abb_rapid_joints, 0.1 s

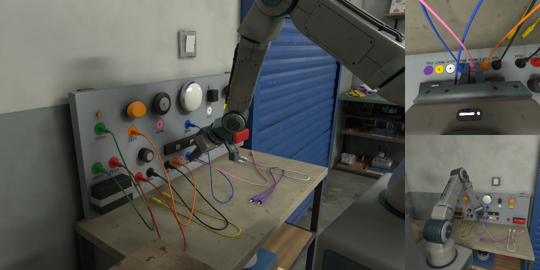R joints -11 48 -16 111 -32 -27 32, 688 7 104, 70 10 -71, -14 99 0, 11. Torso joints 565. Base. Camera 8 620 453, 69 -67 -29, -69 -72 0
MoveAbsJ [-10.9,47.6,-15.9,110.8,-31.8,-26.9,31.6], vmax, fine, tool0;
g_MoveTo 10.5;
Set_torso [565.2];
Set_base [0.0,0.0,0.0];

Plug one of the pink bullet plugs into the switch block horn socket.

MoveAbsJ [-10.6,49.7,-15.4,108.2,-31.4,-26.5,31.7], vmax, fine, tool0;
g_MoveTo 0.0;
